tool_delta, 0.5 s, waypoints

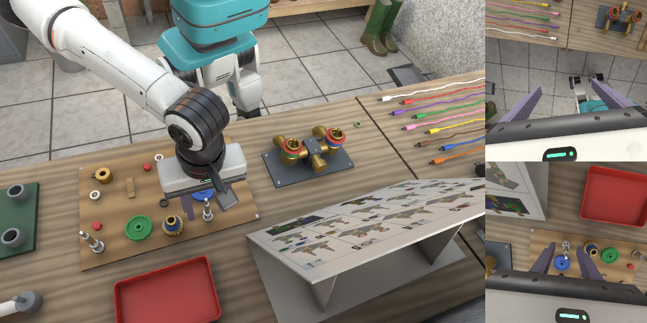R -40 521 237, 0 100 0, -95 0 -31, 55. L 321 250 745, 0 100 0, -82 0 -57, 128. Base. Camera 1429, 5 83 56, 100 -6 0

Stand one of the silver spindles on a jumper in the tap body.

R500500500500500500446
